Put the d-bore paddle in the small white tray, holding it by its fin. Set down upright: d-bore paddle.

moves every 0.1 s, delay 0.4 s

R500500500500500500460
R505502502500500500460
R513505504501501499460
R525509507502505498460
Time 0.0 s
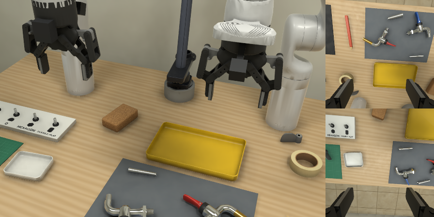C535 R452589406500600500596500472086e418491475 L534592389500600500404500528085e588487439

R535514510504510496460
R542516513505513493477
R543518514506515492500
R544517514506515492500
R544517513507515492500
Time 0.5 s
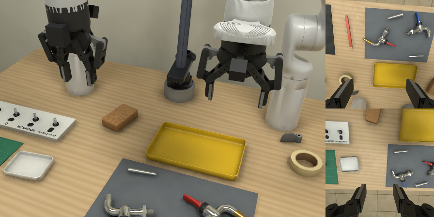C535 R462592409504600503594498465029e421492472 L534592389500600500404500528085e588487439

R545517513507515492500
R545517514506515492500
R545516514506515491500
R545517513506516491500
R544517513506516491500
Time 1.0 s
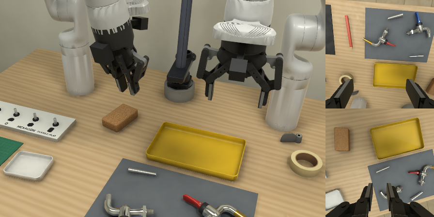C535 R487602417520597512579492439025e425496464 L534592389500600500404500528085e588487439

R545516513506515491500
R544516513506515492500
R544516513506516492500
R544517512506516491500
R544516512506515491500
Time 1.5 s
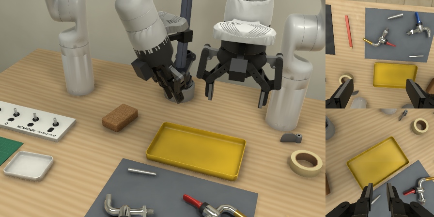C535 R509611423536592515558490419025e429498458 L534592389500600500404500528085e588487439

R544516513506515492500
R545517513505516492500
R545518513505514492500
R545519513504511493500
R546522512502508496500
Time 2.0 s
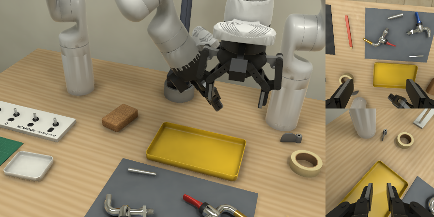C535 R534620430554583513531495405025e436504450 L534592389500600500404500528085e588487439

R545525512
R542527509
R539529508
R532526506
R521520503
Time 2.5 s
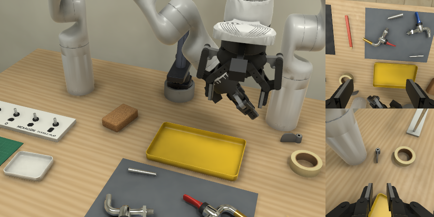C535 R559632437563577508510501401025e451514440 L534592389500600500404500528085e588487439

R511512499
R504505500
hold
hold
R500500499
